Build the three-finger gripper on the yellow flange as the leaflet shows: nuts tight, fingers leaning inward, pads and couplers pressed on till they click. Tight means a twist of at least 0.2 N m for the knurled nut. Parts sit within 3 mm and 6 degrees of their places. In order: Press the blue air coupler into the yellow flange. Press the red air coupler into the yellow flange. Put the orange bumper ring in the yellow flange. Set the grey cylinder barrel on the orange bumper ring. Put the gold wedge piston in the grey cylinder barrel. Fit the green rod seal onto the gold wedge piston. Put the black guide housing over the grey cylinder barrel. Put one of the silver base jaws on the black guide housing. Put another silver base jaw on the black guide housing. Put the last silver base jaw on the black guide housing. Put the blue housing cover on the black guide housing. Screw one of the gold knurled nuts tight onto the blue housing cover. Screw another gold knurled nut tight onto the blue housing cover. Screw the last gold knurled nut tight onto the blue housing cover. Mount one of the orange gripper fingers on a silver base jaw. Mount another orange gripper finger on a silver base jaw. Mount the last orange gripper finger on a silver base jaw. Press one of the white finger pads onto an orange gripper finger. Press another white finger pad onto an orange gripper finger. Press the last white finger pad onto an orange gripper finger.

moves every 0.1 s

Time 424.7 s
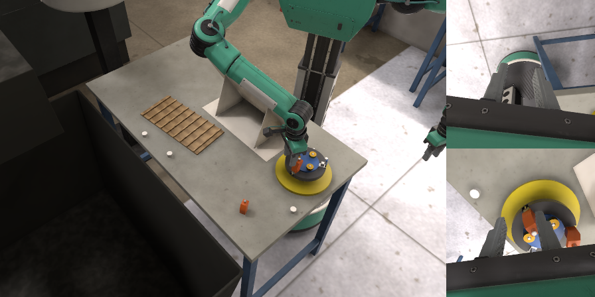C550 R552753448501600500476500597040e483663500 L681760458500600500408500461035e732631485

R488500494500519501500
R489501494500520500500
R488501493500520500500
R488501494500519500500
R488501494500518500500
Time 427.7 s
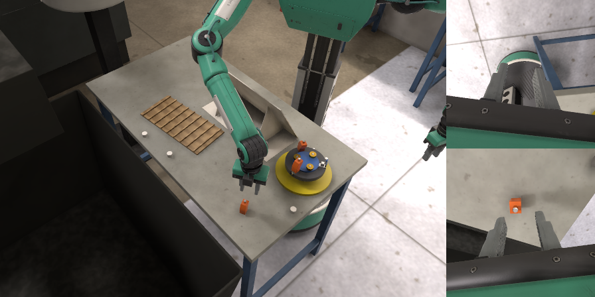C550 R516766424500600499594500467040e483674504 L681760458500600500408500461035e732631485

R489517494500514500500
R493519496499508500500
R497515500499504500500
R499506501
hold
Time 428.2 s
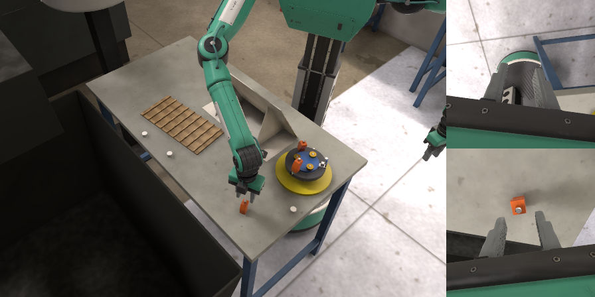C550 R514773422500600499590500457040e488679503 L681760458500600501408500461035e732631485

hold
hold
R499509503
R498518504500499500500
R499525504
R499524502
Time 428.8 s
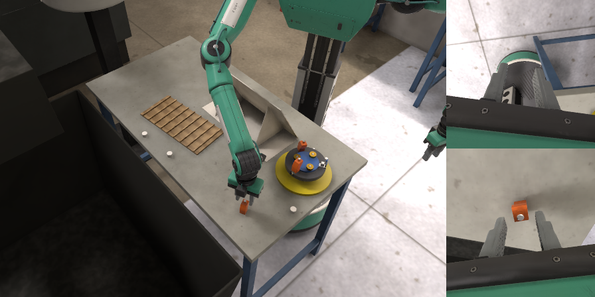C550 R513780422500600499590500457040e491683503 L681760458500600501408500461035e732631485

R500522502
R499516501
R500509501
hold
hold
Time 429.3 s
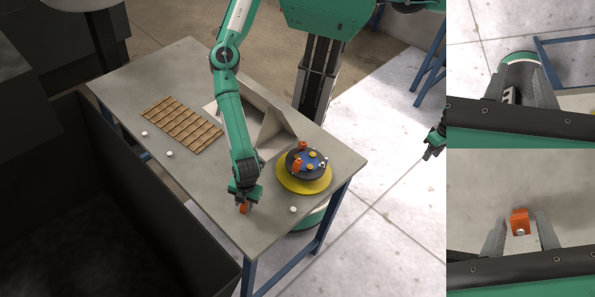C550 R513788422500600499591500458040e497688503 L681760458500600501408500461035e732631485

R500499502500500500460
hold
hold
R500498502
hold
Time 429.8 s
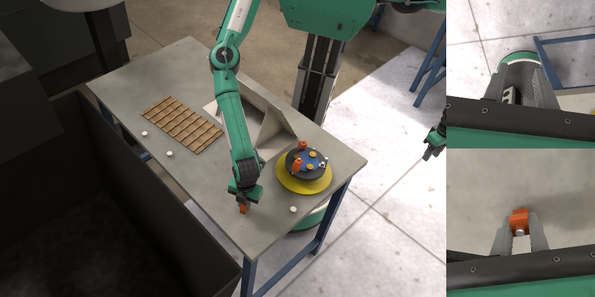C550 R514788422500600499591500458021e497688503 L681760458500600501408500461035e732631485

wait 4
R500498502
hold
hold
hold
R500486503
R502472504500499500500
R507462506500494500500
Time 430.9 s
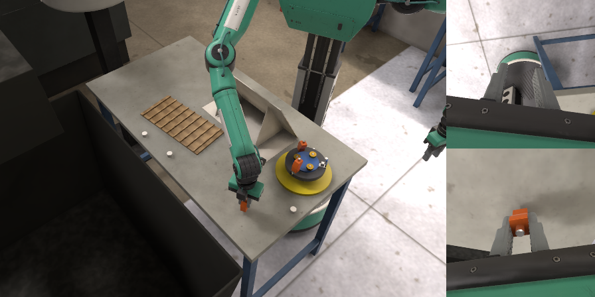C550 R514782423500600499591500458021e492684504 L681761458500600501408500461035e732631485

R514460511500488500500
R519465513500484500500
R522472513501483500500
R524478514501482500500
R525480514501481500500
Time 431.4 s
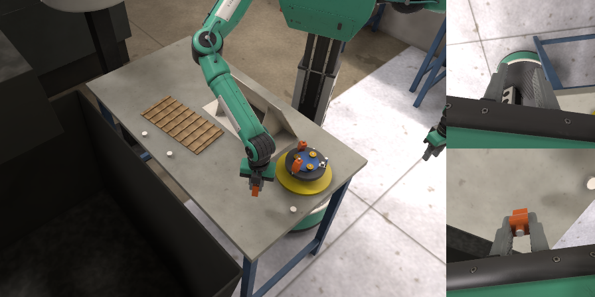C550 R524766428499600499599500484021e483675504 L681760458500600501408500461035e732631485

R525482515500481499500
R525484515500482499500
R525486516500482500500
R527486516500482500500
R527486516500482500500e506490493
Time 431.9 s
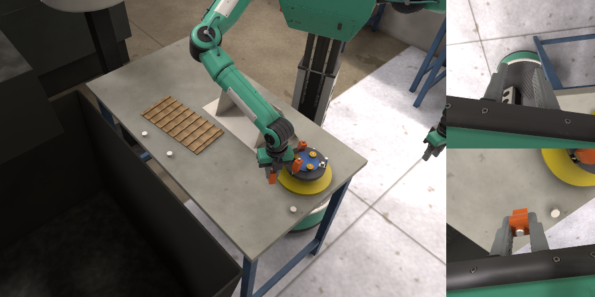C550 R538758435500600499598500519021e482670503 L681760458500600501408500461035e732631485

R527486515500482500500
R527486515500482500500
R527487516501482500500
R526487516501482500500
R527487516500481500500
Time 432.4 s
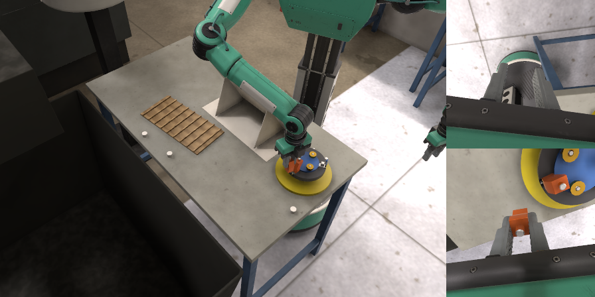C550 R553751443500600500586500550021e485665499 L681760458500600501408500461035e732631485

R527487516500481500500
R526487516500482500500
R527487515500482500500
R527487515500482500500
R527488516500482499500
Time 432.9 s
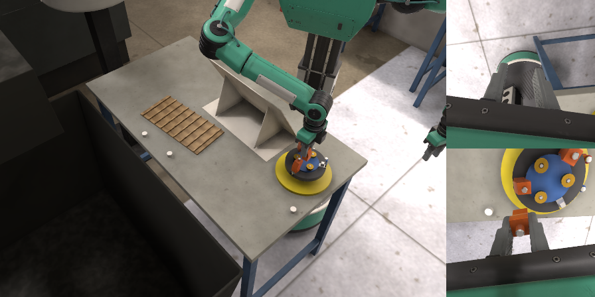C550 R568745450499600499564501577021e491661496 L681760458500600501408500461035e732631485

R528490517500482499500
R529494517500482500500
R530498517500482500500
R528509516500485500500
R523520514500489500500
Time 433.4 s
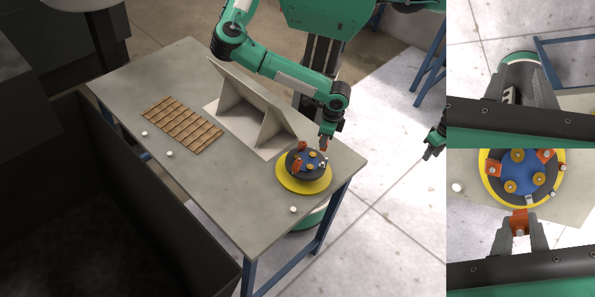C550 R584744458500600499537501593021e501661492 L681760458500600501408500461035e732631485

R514530509500494500500
R505535504
R501531502500499499500
R499522501
R499511501
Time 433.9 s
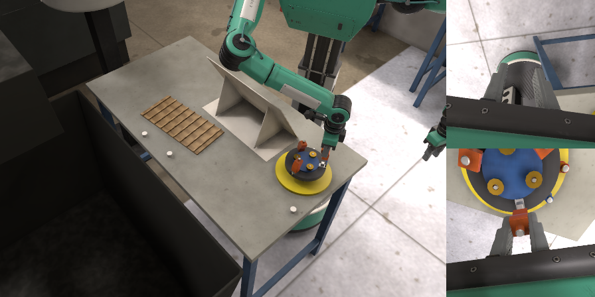C550 R587760460500600500531500595021e507671493 L681760458500600501408500461035e732631485

hold
hold
hold
R500505500
R500512499
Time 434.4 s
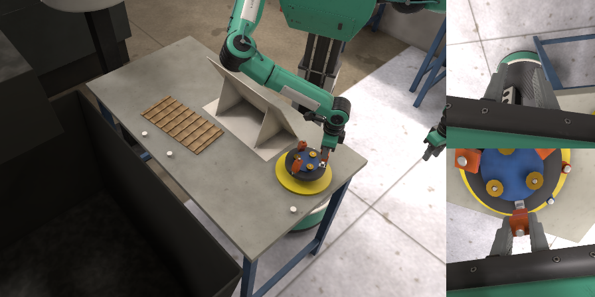C550 R588762460500600500531500595021e507672493 L681760458500600501408500461035e732631485

R500511500
R500507501499500500500
R499506502
R499508502
R499510502
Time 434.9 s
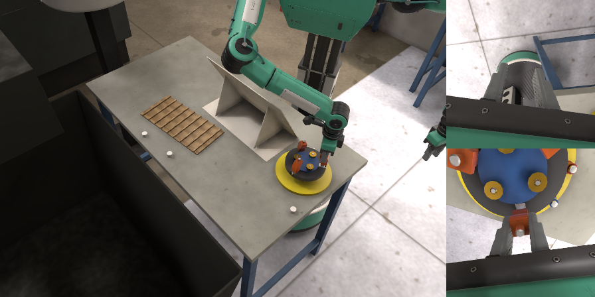C550 R588766460500600499531501595021e508674493 L681760458500600500408500461035e732631485

R499513502
hold
hold
R498508502
R498502502
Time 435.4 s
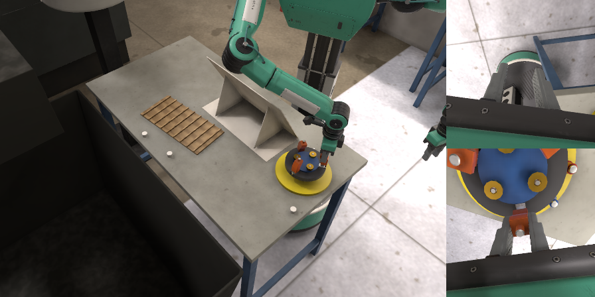C550 R588766460500600499531501595021e509675493 L681761458500600500408500461035e732632485

R498496502
R498490502
R499485503
R500486503
R500491502
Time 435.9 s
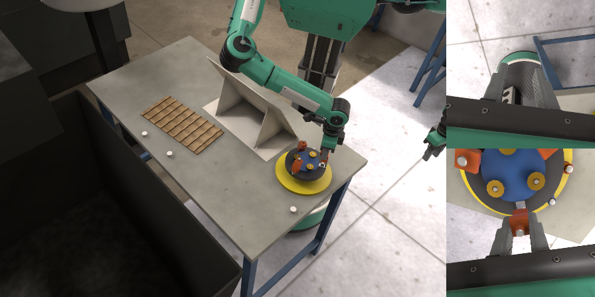C550 R587761460500600499531501595021e507672493 L681760458500600500408500461035e732631485

hold
hold
hold
hold
hold
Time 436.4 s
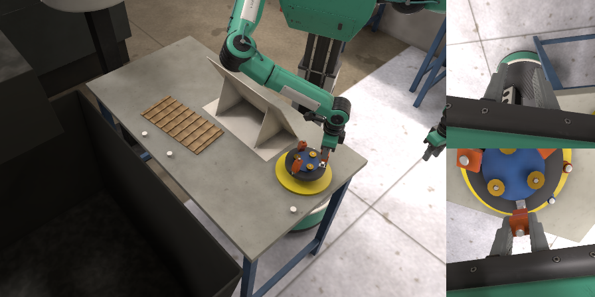C550 R587761460500600499531501595021e507672493 L681760458500600501408500461035e732631485

R500506502500501500500
R500512501
R500512501
R500507501
R500507502
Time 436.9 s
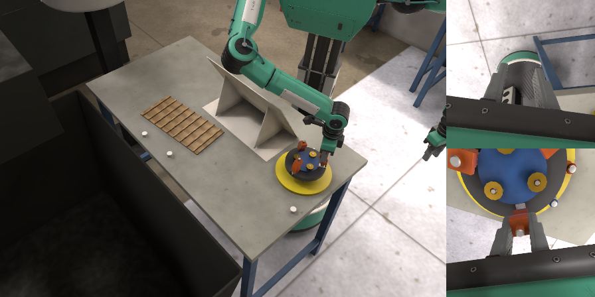C550 R588766460500600499532501595021e508674493 L681760458500600501408500461035e732631485

R499508502
R499511502
R499513502
R499514502
hold
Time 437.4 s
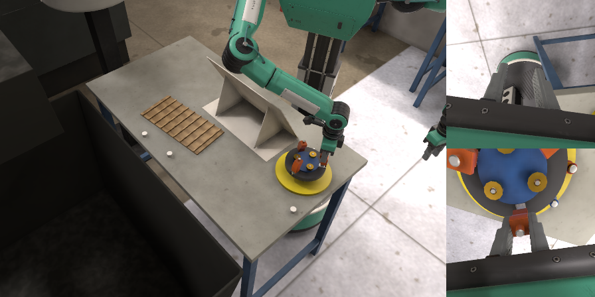C550 R588766460500600499532501595021e509675494 L681760459500600500408500461035e732632485

hold
hold
R498508502
R498502503
R498495503
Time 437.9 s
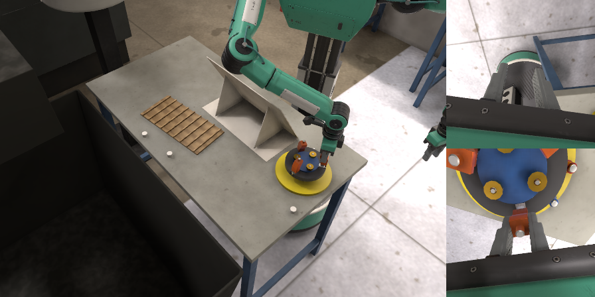C550 R588766460500600499532501595021e508675494 L682761458500600501408500461035e732632485

R498489503
R499485502
R499487503
R500492502
hold
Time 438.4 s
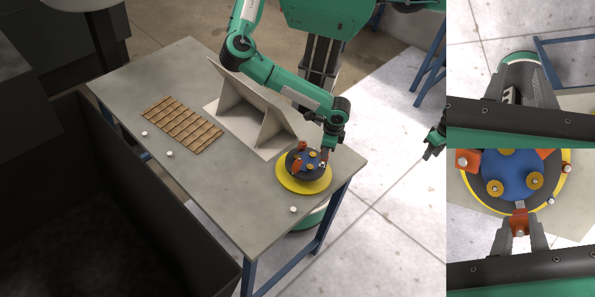C550 R588761460500600499532501595021e507672493 L681760458500600500408500461035e732631485

hold
hold
R499499502
hold
R499502502500500499500
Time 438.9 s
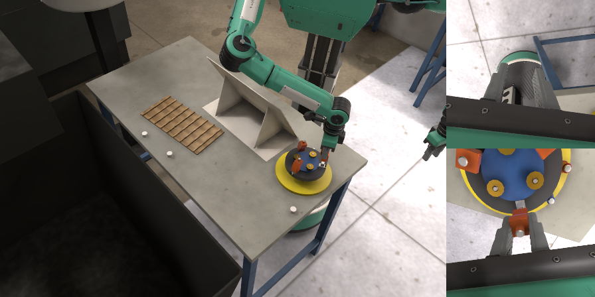C550 R587761460500600499532501595021e507672493 L681760458500600501408500461035e732631485

R499509501499501498500
R499512501
R500509502
R500505502
R500504502
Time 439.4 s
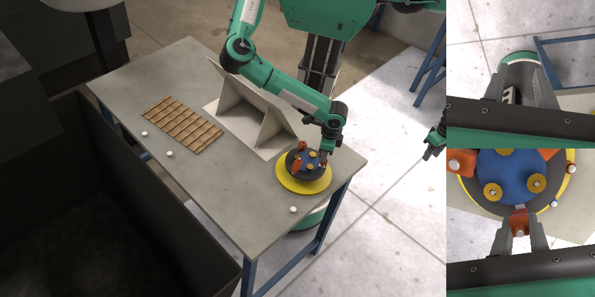C550 R587766460502600499533501595021e507675494 L681760458500600501408500461035e732631485

R500503501
hold
R499500501
hold
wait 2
R500503502
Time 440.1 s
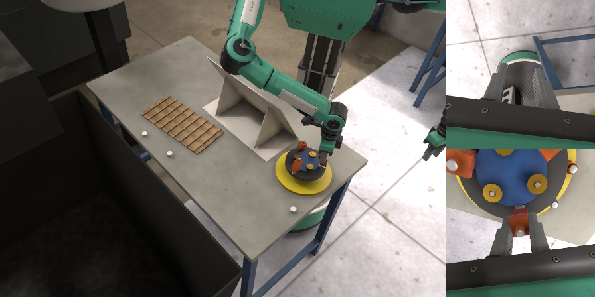C550 R587767460502600499533501595021e507675494 L681760458500600501408500461035e732631485

R500506501
R500506501
R500504501
R500502502
Re502498499
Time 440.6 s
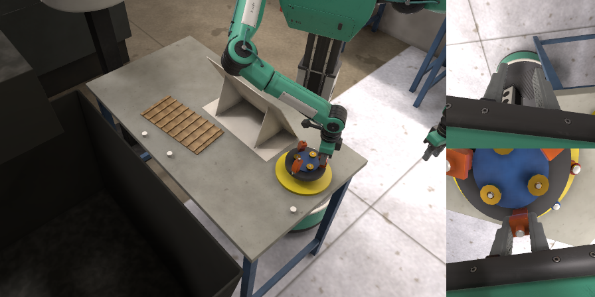C550 R588770460502600499533501595021e508677495 L681760458500600501408500461035e732631485

hold
hold
R500499501500500500515
R499499501500500500510
hold
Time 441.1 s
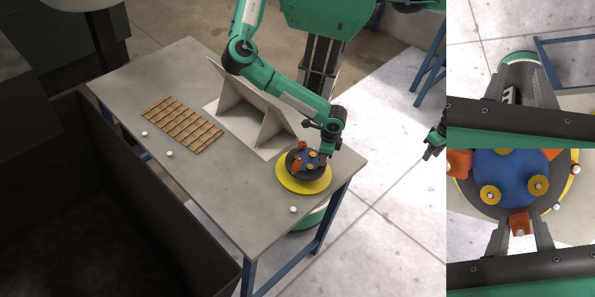C550 R587770460502600499533501595031e508676494 L681760458500600501408500461035e732631485

hold
R500497502
R500486502
R499472501500500500509
R498459501
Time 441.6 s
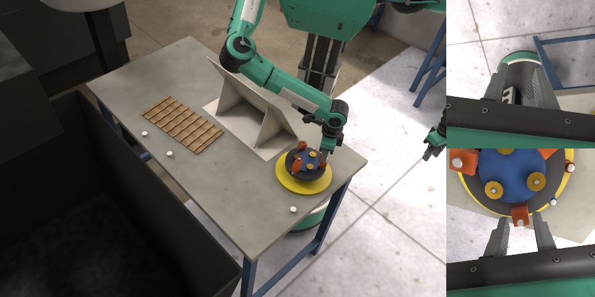C550 R587762460502600499533501595040e507673493 L681760458500600501408500461035e732631485

R497450502
R492447504
R485449505
R474457506
R464467508
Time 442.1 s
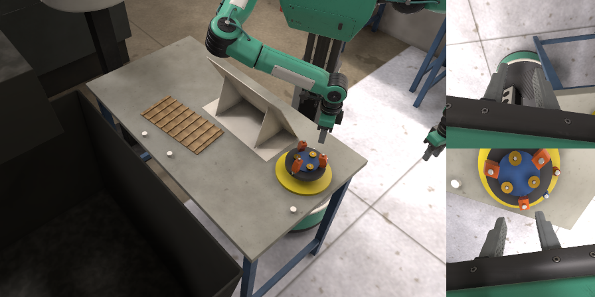C550 R579737461502600498533501595040e496658493 L682761458500600501408500461035e732631485

R455482510
R450494511
R447504511
R447510511
R448513511e465498525
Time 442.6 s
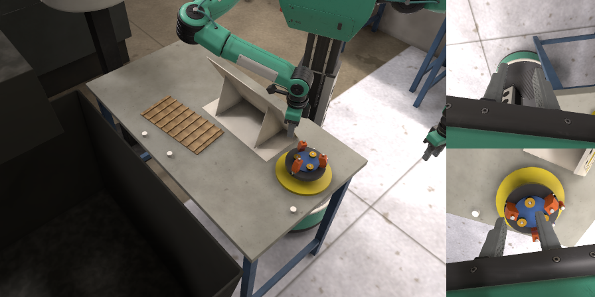C550 R552737466502600499533501595040e473654504 L681760458500600500408500461035e732631485

R449513511
R448513510
R448513511
R447513511
R448513511
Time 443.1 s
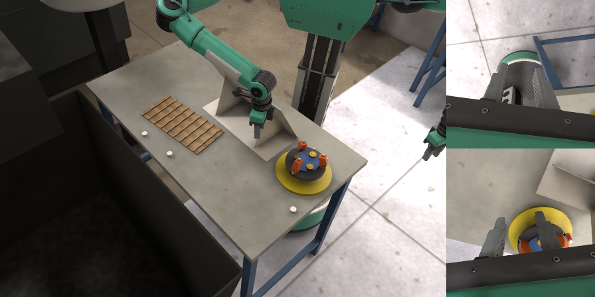C550 R524744471502600499533501595040e455654521 L681760458500600501408500461035e732631485

R448513511
R448513511e479498530
R448514511
R448513510
R448513510
